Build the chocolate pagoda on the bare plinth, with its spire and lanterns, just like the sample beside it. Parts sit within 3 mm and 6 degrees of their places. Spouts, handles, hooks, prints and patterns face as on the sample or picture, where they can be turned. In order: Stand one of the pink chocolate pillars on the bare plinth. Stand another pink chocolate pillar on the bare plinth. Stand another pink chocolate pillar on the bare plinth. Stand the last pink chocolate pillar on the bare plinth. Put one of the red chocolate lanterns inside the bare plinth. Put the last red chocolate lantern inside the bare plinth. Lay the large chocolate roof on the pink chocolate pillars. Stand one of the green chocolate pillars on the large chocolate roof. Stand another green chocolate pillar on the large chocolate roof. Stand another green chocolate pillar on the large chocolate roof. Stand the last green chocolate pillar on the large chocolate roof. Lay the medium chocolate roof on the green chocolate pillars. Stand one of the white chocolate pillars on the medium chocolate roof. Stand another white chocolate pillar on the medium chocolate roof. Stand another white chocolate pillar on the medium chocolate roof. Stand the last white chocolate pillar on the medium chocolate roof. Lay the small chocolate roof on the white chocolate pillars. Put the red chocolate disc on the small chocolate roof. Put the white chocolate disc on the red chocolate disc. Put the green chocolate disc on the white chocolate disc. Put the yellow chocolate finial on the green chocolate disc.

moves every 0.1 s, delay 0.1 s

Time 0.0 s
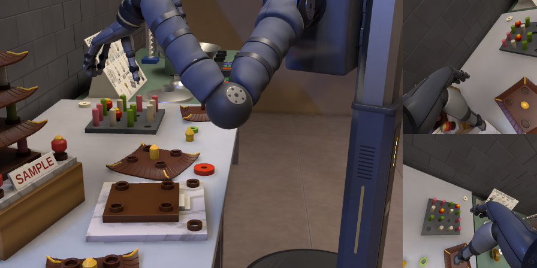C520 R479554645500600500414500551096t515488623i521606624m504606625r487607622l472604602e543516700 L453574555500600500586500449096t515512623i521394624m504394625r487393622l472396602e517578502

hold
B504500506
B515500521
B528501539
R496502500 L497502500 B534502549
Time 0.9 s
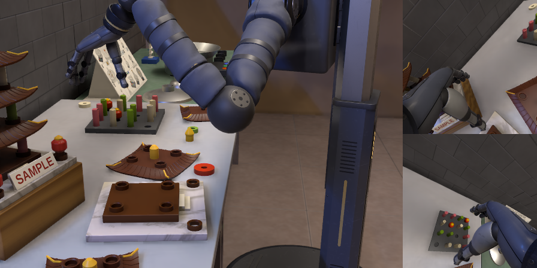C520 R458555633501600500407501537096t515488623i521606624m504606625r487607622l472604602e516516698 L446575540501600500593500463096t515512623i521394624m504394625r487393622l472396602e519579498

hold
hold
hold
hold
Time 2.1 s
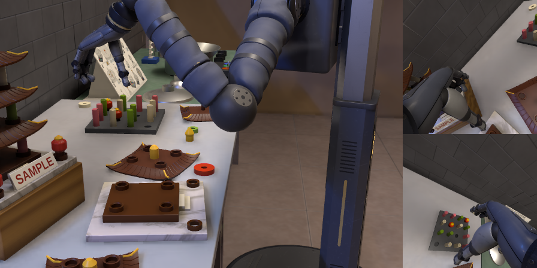C520 R460554633500600500407500538096t515488623i521606624m504606625r487607622l472604602e515516698 L448574541500600500593500462079t515512623i517395624m505441608r488438613l475425609e519578498

Lm501508480r502511468l503522458
Lm501503492
Lm500500494
Lr500500498l501500498
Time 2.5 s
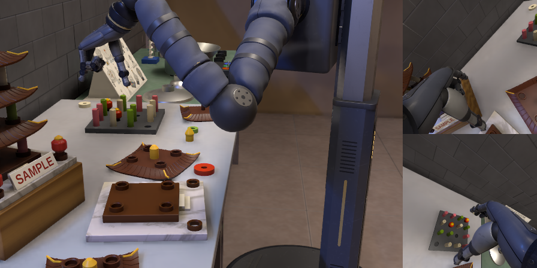C520 R460554633500600500407500538096t515488623i521606624m504606625r487607622l472604602e515516698 L448574541500600500593500462071t515512623i515395624m506457578r490461571l479462564e519578498

Lr500499495l500499496
Lr500500498l500500498
Lt500498501i500506502r500500497l500499498
L500502505500501500500t500489502i500516502r500500499
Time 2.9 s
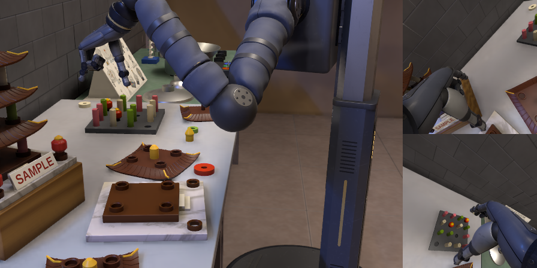C520 R460554633500600500407500538096t515488623i521606624m504606625r487607622l472604602e515516698 L448574541500600500593500462072t515512623i515395624m506456574r490460568l479461560e519578498

L500505511500502500500t500488501i500516501
L499510520500504500500t500487501i500511500
L498513528500506500500t500492500i500509499
L496517537501509500500i500512500
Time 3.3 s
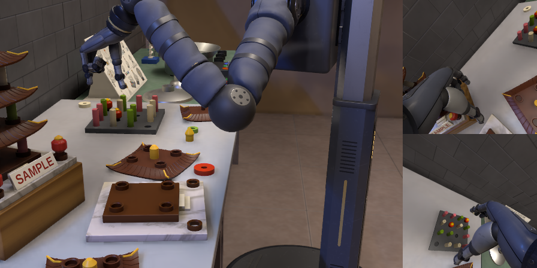C520 R460554633500600500407500538096t515488623i521606624m504606625r487607622l472604602e515516698 L447577547500600500591500458049t515498627i515412625m506456574r490460566l479461560e518578499

L494519544501512500500t500497498i500512500
L493519547501514499500t500492499i500512500
L491519547501516499500t500489500i500505500e477502515
L490519548501517500500t500488500i500505500e475508522
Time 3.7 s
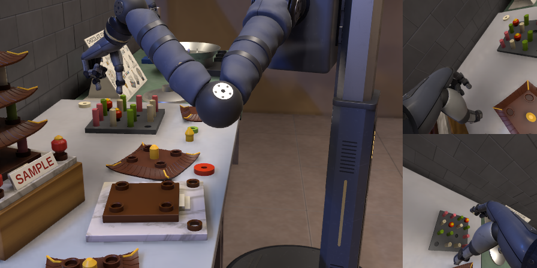C520 R460554633500600500407500538096t515488623i521606624m504606625r487607622l472604602e515516698 L445585565502600500582499443035t515491624i515427625m506456574r490460566l479461560e512577501

L489518548501518500500t500489500e474512528
L488517548501518500500t500498500i500502500
L488517549502517499500t500492499i501511498m500500499r500500498l500500499
L487517549502516499500t500496500i500501500m500500501r500500499l500501500
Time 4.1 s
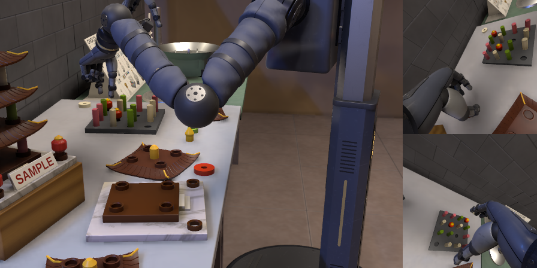C520 R460554633500600500407500538096t515488623i521606624m504606625r487607622l472604602e515516698 L440593585503600500564499423023t515481624i515430625m506456574r490460566l479461560e501581512

L486516548501515500500m500500501
L486516547501514500500i499495501m500500501r500500501
L486516547501513500500
L485516547501512500500
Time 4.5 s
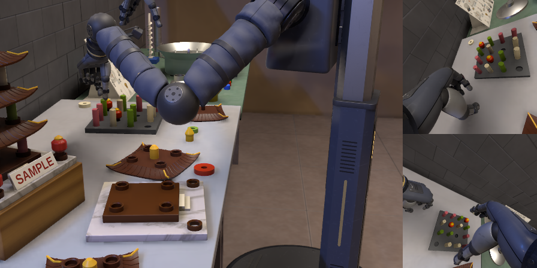C520 R460554633500600500407500538096t515488623i521606624m504606625r487607622l472604602e515516698 L434600606505600501546499411018t515477624i515431626m506456575r490460566l479461560e490585529

L484516547501511500500
L484516545501509500500
L484516542501508500500
L486515537501506500500
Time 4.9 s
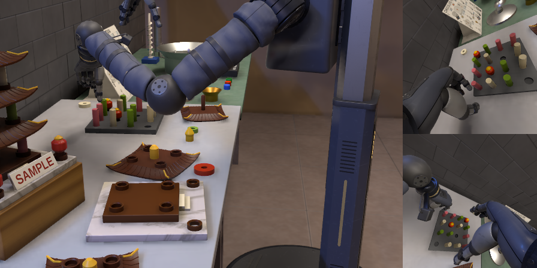C520 R460554633500600500407500538096t515488623i521606624m504606625r487607622l472604602e515516698 L427607625505600501532499405019t515477624i515430626m506456575r490460566l479462560e483585547

L488513530501505500500
L492511520
L495509512500501501500
L498506506
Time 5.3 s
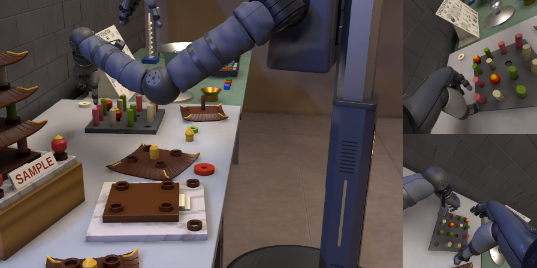C520 R460554633500600500407500538096t515488623i521606624m504606625r487607622l472604602e515516698 L422613637506600501525500403019t515477624i515430626m506456575r490460566l479462560e479583560

hold
Ll500499500
hold
hold
L499504499501500499500
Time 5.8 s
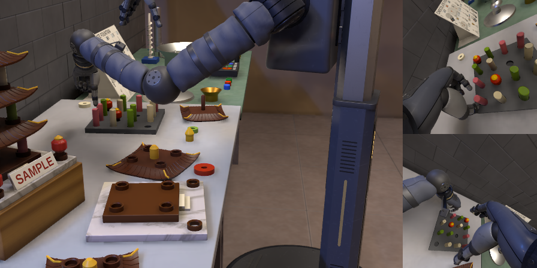C520 R460554633500600500407500538096t515488623i521606624m504606625r487607622l472604602e515516698 L422613638505600501525500403019t515477624i515430626m506456575r490460566l479461560e479583562

L498509498
L499514499
L500517500
L500517500
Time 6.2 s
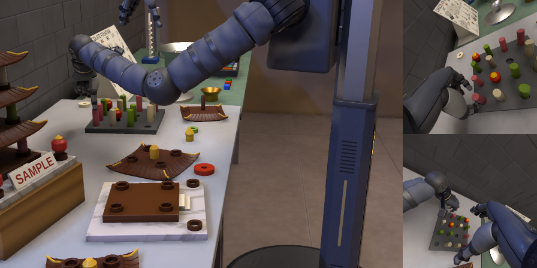C520 R460554633500600500407500538096t515488623i521606624m504606625r487607622l472604602e515516698 L421618637506600502525500403019t515477624i515430626m506456575r490460566l479461560e480584562

L500512500
L500507500
hold
hold
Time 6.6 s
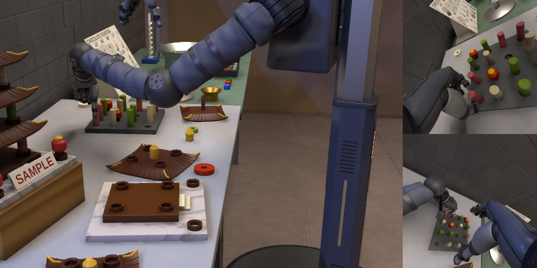C520 R460554633500600500407500538096t515488623i521606624m504606625r487607622l472604602e515516698 L421623637506600502525500403019t515477624i515430626m506456575r490460566l479461560e481585562

hold
Lt500495500i500506500
hold
Lt500495500i500506500
Lt500496500i501506500
Lt500496500i501506500
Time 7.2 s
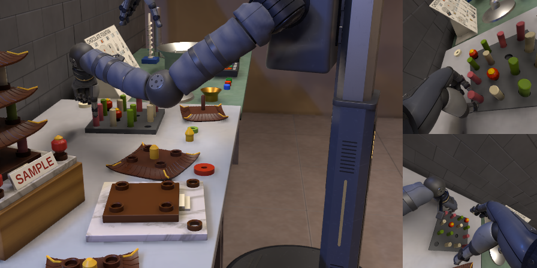C520 R460554633500600500407500538096t515488623i521606624m504606625r487607622l472604602e515516698 L421623637506600502525500403011t515472624i515436626m506456575r490460566l479461560e481585562

Lt500496500i501506500
Lt500498499i500504499
Lt500494498i500507497m500500497r500499498l500500498
L501498500t501493498i501507497r500500497
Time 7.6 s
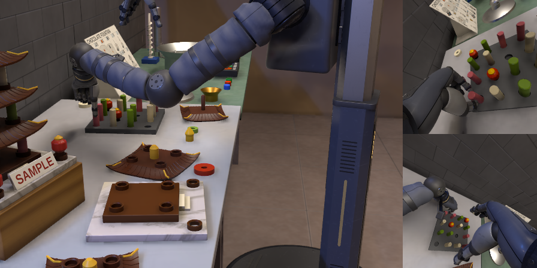C520 R460554633500600500407500538096t515488623i521606624m504606625r487607622l472604602e515516698 L421622637506600502525500403008t515471625i516440626m506456575r490460566l479461560e481585562

L501493500t500490498i501508498m500500497l501500497
L500487499m500500497r500500497
L500481498m500500497r500500497l501499498
L502476493t501493498m500500497r500500497l500500498
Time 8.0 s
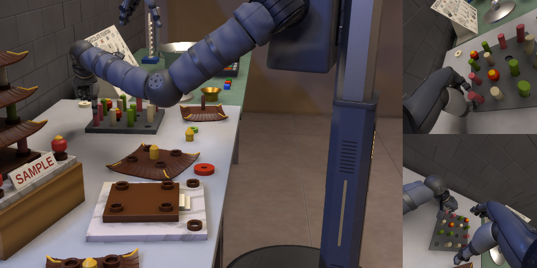C520 R460554633500600500407500538096t515488623i521606624m504606625r487607622l472604602e515516698 L421620637506600502525500403006t515470624i515440626m506456571r490460563l479461557e481585562

L504471482500499500500
L507469470500498500500m500500497r500500497l500500498
L511470460
L512473454500499499500
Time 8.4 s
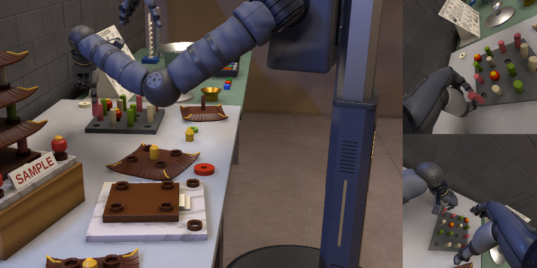C520 R460554633500600500407500538096t515488623i521606624m504606625r487607622l472604602e515516698 L423608630506600502527500404007t515470624i516441626m506456568r491460560l479460555e480583555

L514477452500499499500t501492498m500500498r499499499l500499499
L514479451
L515482449500499499500
L516485448r500498499l500500499
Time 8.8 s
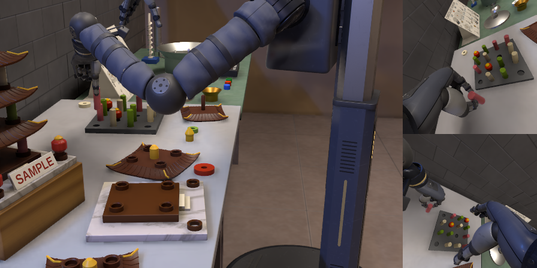C520 R460554633500600500407500538096t515488623i521606624m504606625r487607622l472604602e515516698 L429598610506600502528501404007t515470624i516441626m507456565r490459558l478459553e484582538

L517487449500499500500
L518488449499498500500
L518490448499497499500
L518492448500497499500e530491460
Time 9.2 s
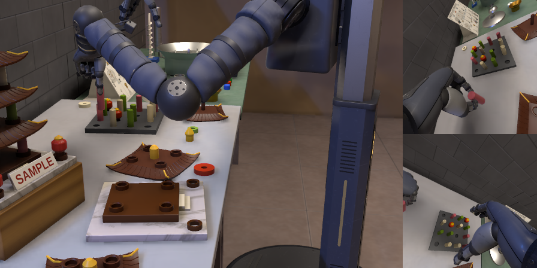C520 R460554633500600500407500538096t515488623i521606624m504606625r487607622l472604602e515516698 L435592591505600503530501405007t515470624i516441626m507456565r490458557l478459552e492579519

L519494448500496499500e534491462
L520495449500495499500e536491465
L519496450500494499500e537494471
L519498451500493499500e538502480
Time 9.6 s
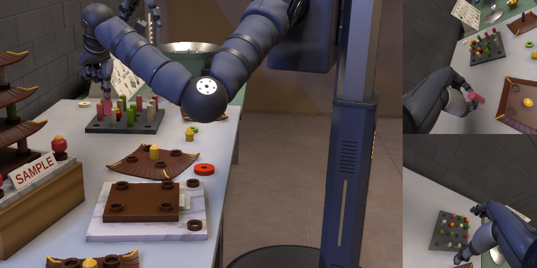C520 R460554633500600500407500538096t515488623i521606624m504606625r487607622l472604602e515516698 L444589566505600503536501407007t515470624i516441626m507456565r490458557l478459552e507575503

L520500452499492499500e538510488
L522502451499491500500
L523504450499490500500
L523505449500489499500
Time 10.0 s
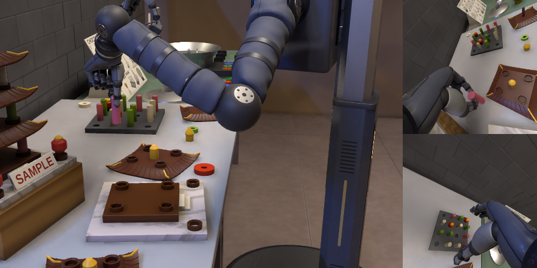C520 R460554633500600500407500538096t515488623i521606624m504606625r487607622l472604602e515515698 L453588546505600504547501412007t515470624i516441626m507456565r490458557l478459552e523579497

L524507449500489499500
L525509450500489499500e538507498
L525511451499489499500e539503497
L526513451499489499500e538501498
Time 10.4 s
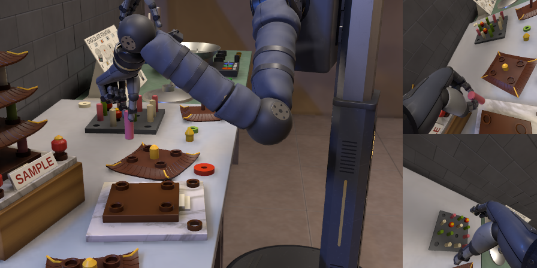C520 R460554633500600500407500538096t515488623i521606624m504606625r487607622l472604602e515516698 L463591525504600505560501420007t515470624i516441626m507456565r490458557l478459552e539585498

L527516452500490499500e539498499
L527518454500491499500e536499502
L526520457499493500500e530504506
L524523462499494500500
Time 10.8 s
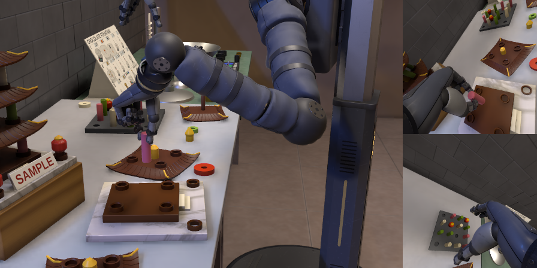C520 R460554633500600500407500538096t515488623i521606624m504606625r487607622l472604602e515515698 L475597505504600505571501430007t515470624i516441626m507456565r490458557l478459552e555585498

L521523470
L515521479500498499500
L509517488
L505512495
